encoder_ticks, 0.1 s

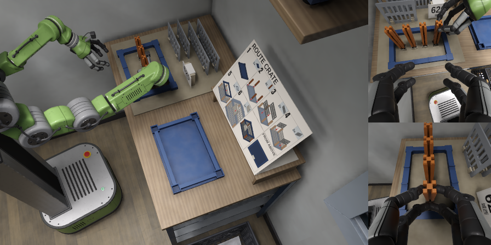R joints -5 13 38 46 72 -104 49, 607 5 125, 11 64 -76, 99 -17 0, 16, tips 19 -15 145, 18 17 146, -18 5 141, -18 -5 141. L joints -9 -51 66 104 38 -103 112, 444 115 203, 53 -19 -83, -34 -94 0, 59, tips 18 37 147, 18 -37 147, -18 -37 147, -18 37 147. Torso joints 768. Base. Camera 328 -838 1268, 22 42 -88, 87 -49 -2
1993,2200,2483,2568,2863,861,2600,16,19,-15,145,18,17,146,-18,5,141,-18,-5,141,1949,1471,2798,3229,2485,876,3326,59,18,37,147,18,-37,147,-18,-37,147,-18,37,147,768,0,0,2048

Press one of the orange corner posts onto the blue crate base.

1992,2200,2483,2568,2860,862,2601,1,19,15,129,18,-24,120,-18,-22,123,-18,22,123,1949,1471,2799,3229,2485,875,3327,59,18,37,147,18,-38,147,-18,-38,147,-18,38,147,768,0,0,2048
